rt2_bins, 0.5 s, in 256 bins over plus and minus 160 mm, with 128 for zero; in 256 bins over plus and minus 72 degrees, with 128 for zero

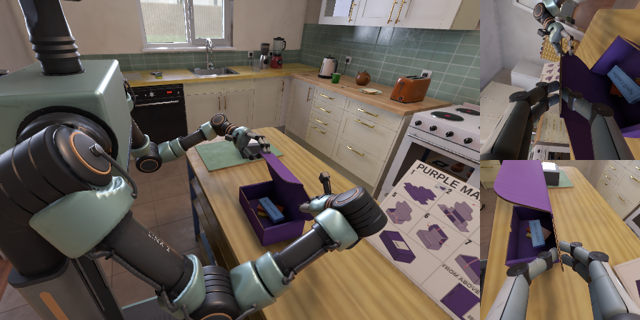R 577 -145 1029, 22 75 -63, 98 -17 13, 0, tips 0 -8 145, 12 5 146, -12 8 146. L 534 90 1078, 41 -90 -12, -30 -1 -95, 0, tips 0 9 145, 12 -8 146, -12 -6 147. Base. Camera 205 -537 1473, 30 80 -52, 94 -34 3

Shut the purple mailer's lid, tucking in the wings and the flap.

0 128 128 128 128 128 128 255 128 128 128 128 128 128 128 128 128 129 128 130 128 135 128 209 128 139 129 128 117 129 128 115 128 128 128 128
